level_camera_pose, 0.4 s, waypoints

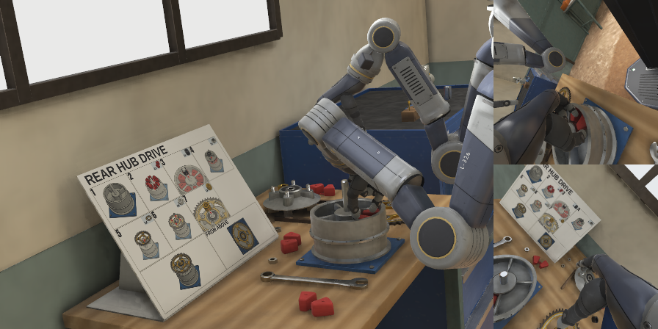R 159 327 1463, 0 100 0, -96 0 30, 96, tips 15 -12 123, 21 106 124, 4 106 125, -13 107 122, -28 104 102. L 177 437 1284, -15 96 25, -83 2 -56, 17, tips 15 -24 124, 15 -69 126, 7 -44 67, -10 -42 59, -22 -41 53. Base. Camera 544, -3 24 97, 99 12 0
R540582616500600500404500530096t500500500i500500500m500500500r500500500l500500500 L544609571485596525417502444017t500500500i500500500m500500500r500500500l500500500 B500500500

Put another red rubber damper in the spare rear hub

L545605572485597520423501437017i500501500m500500504r500501505l501501505
